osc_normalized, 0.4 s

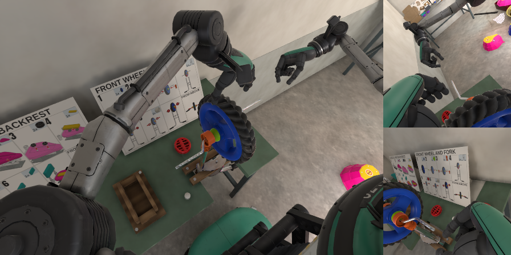R 432 -307 305, -48 73 -48, 88 39 -28, 9, tips 15 30 124, 16 64 126, 7 44 74, -10 40 67, -21 39 60. L 416 -20 419, -1 -1 -100, 2 100 -1, 81, tips 15 1 124, 21 -94 125, 4 -95 125, -12 -95 122, -27 -92 108. Base. Camera 191 276 804, 42 -34 -84, -56 -83 5

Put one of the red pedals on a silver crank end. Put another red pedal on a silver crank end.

[0.054, 0.091, -0.080, -0.237, -0.223, 0.087, 0.82, 0.000, 0.000, 0.000, 0.000, 0.000, 0.000, 0.000, 0.000, 0.000, 0.000, 0.000, 0.000, 0.000, 0.000, 0.000, 0.340, 0.354, -0.076, -0.019, 0.003, -0.156, -0.69, 0.000, 0.000, 0.000, 0.000, 0.000, 0.000, 0.000, 0.000, 0.000, 0.000, 0.000, 0.000, 0.000, 0.000, 0.000, 0.000, 0.000, 0.000]
